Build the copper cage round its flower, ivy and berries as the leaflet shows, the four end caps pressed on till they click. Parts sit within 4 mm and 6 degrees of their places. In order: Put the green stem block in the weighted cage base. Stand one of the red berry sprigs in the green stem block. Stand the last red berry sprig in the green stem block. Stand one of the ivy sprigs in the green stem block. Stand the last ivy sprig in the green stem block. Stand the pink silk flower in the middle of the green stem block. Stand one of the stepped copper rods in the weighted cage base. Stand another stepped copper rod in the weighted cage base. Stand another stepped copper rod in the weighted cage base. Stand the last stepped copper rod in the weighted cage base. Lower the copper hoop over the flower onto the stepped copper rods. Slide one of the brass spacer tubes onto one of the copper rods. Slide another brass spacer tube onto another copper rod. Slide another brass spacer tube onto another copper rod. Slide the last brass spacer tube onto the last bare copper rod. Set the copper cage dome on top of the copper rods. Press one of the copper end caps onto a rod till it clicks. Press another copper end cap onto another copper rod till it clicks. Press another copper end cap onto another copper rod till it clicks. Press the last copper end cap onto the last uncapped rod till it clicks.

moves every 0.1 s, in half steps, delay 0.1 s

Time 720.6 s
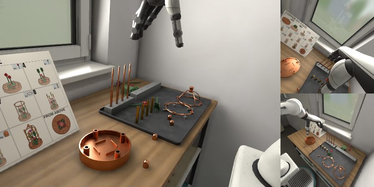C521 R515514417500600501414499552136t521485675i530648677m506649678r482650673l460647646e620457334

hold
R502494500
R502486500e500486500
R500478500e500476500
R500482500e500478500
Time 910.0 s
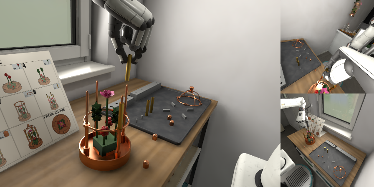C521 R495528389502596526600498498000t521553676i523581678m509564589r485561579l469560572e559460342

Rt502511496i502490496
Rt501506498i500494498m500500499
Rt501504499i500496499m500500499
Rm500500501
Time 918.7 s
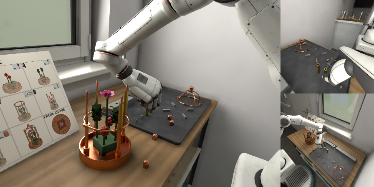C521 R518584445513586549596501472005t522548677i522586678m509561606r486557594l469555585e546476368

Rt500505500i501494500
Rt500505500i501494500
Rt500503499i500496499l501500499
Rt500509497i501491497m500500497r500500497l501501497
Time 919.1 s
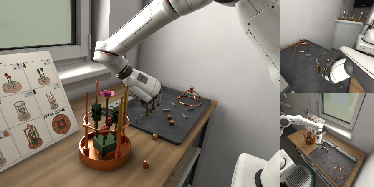C521 R518584445513586549596501472000t522551678i523581679m509562606r486557594l469555585e546476368

Rt501514494i502486494m500499495r500500496l501501496
R502496500t501516494i502485494r500500496l501501496
R502482500t502517495i503484495m500500495r500500496l501501496
R502466500i503485495m500500495r500500496
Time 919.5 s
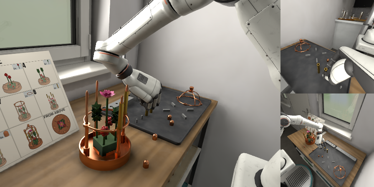C521 R518584445513586549596501472000t521552676i523579678m509561601r486557590l470556581e546476368

R502458500r500500496l500501497
R502460500t502516495m500500496r500501496l500500497
R502476500m500500496r500501496l500501497
hold
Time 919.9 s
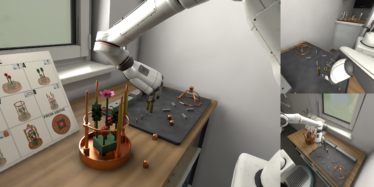C521 R518576445513586549596502472000t521552677i524580679m509561595r486558585l470557576e549473367

Rm500500496r499501496l500501497
hold
R499496496m500501497r499501498l500501498
R491484483500498500500m500502498r500502499
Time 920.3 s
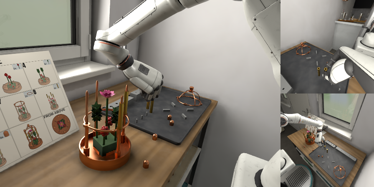C521 R518576445513586549596501472000t521552677i524580679m509562591r486559581l469559573e549473366

R479468469498494498500
R468450450498490498500
R460438437500486498500
R457434430500486498500
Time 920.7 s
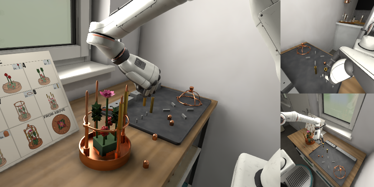C521 R512568437511587549597500477000t521552677i524580679m509563590r486560580l469559573e550471362

R457434428498486498500
R456434426498486498500
R456438426500486498500
R456438426500486498500
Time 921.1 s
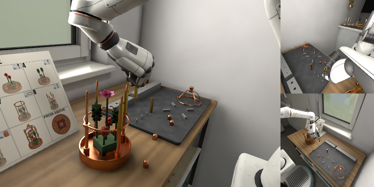C521 R502554422506587549599499488000t521552677i524580679m509563590r486560580l469559573e552466353

R458440425500486500500
R458442421498486500500
R458446419500486500500
R457448417500484500500
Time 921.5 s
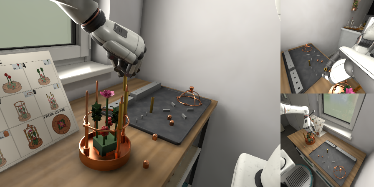C521 R491541405501587549600499500000t521552677i524580679m509563590r486560580l469559573e553463345

R459450417500484500500
R461452417500484500500t503516495r499501499
R461454413500484502500
R461462413500484502500
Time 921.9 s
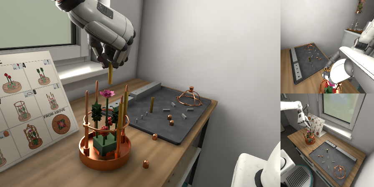C521 R481530387495587549599499512000t522552677i524580679m509563590r486561580l469559573e553463338

R461468417502484502500
R469482430502486502500
R476496447500490502500
R487514470498494502500
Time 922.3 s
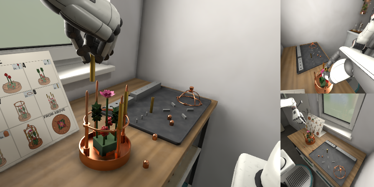C521 R473525370489587549597500522000t522552677i524580679m509563590r485561580l469559573e551464331

R496522488
R500516498
hold
hold
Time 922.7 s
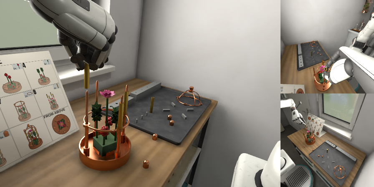C521 R471529367488587548597500524000t522552677i524580679m509563590r485561580l469559573e550465330

hold
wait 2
R505498503
hold
R504498501
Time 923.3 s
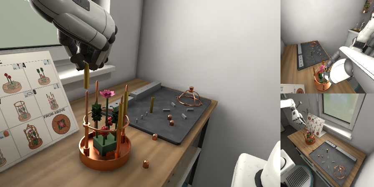C521 R471529367488587548597501524000t522552677i524580679m509563590r485561580l469559573e550465330

hold
hold
R504506501
R504512499
R504512499
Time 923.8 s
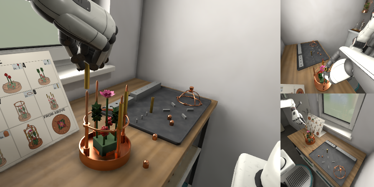C521 R471529368488587548597501524000t522552677i524580679m509563590r485561580l469559573e550465330

R504512499
R504524501
R504536501
R502546502
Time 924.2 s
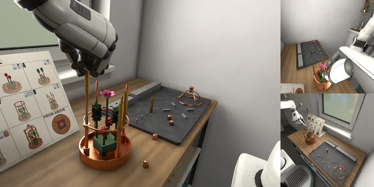C521 R471533367488587548597500524000t522552677i524580679m509563590r485561580l469559573e550465330

R502548500
R504550499
R504550499
R502546502
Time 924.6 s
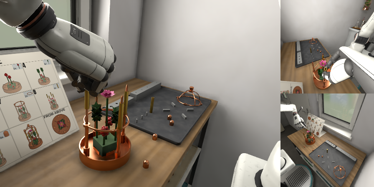C521 R471544367488587548597500524000t522552677i524580679m509563590r485561580l469559573e547466329

R502540502
R504528501
R504514499
R504504499
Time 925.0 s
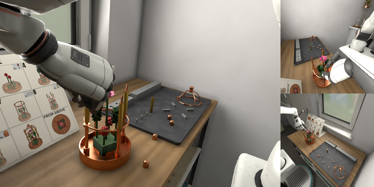C521 R471554368488587548597500524000t522552677i524580679m509563590r485561580l469559573e545468329

hold
hold
Rt503512496i501488496
R502498500t501504499i500496499
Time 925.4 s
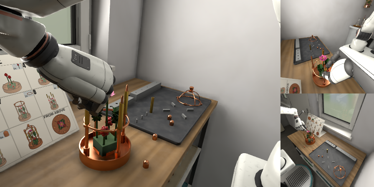C521 R471555367488587548597500524000t522552677i524580679m509563590r485561580l469559573e545468329

R504498497t500499500i500501500
Rt499499500
R504498497t499498500i500502500
R503498495t500498500i500502500
